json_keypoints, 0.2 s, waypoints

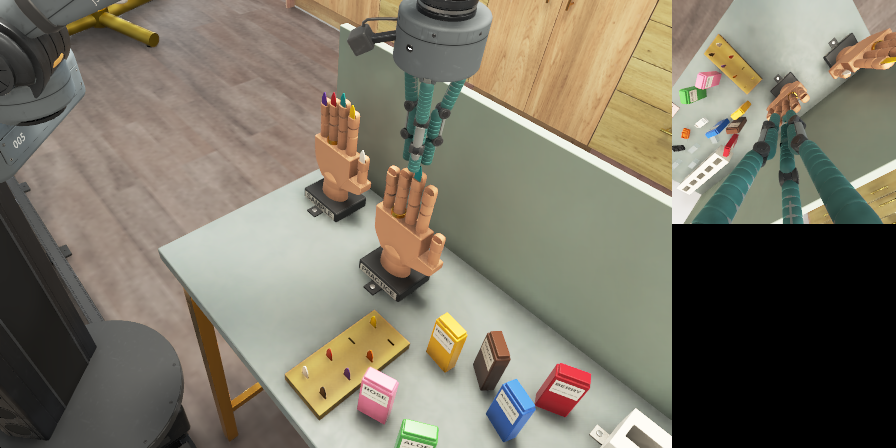R 690 25 267, 0 0 -100, -73 68 0, 13. Base. Camera 625 -529 682, -5 70 -71, 99 11 4
{"arm": {"points": [689.8, 24.8, 387.2, 702.1, 14.1, 267.2, 678.0, 36.6, 267.2]}, "base": [0.0, 0.0, 0.000]}

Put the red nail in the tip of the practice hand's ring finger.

{"arm": {"points": [674.6, -4.9, 386.2, 686.7, -15.5, 266.1, 662.6, 7.0, 266.2]}}
